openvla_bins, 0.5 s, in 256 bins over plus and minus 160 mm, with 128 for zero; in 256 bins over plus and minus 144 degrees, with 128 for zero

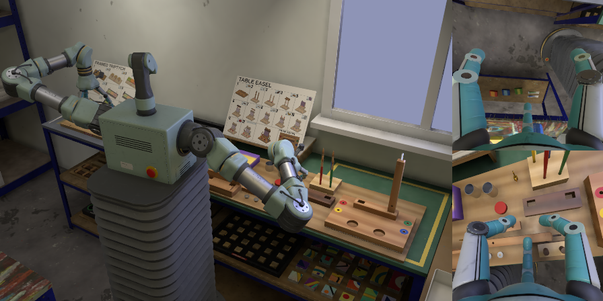R 270 104 1777, 31 42 85, 33 79 -52, 45, tips 0 -31 146, 26 15 146, -26 15 146. L -580 -191 1922, 4 87 50, 100 -5 2, 142, tips 0 82 147, 71 -41 147, -71 -41 147. Base. Camera 1131, -3 -86 -50

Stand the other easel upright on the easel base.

128 128 128 128 128 128 81 128 128 128 128 128 128 128 128 128 128 128 128 128 128 128 255 128 128 128 128 128 128 128 128 128 132 183 129
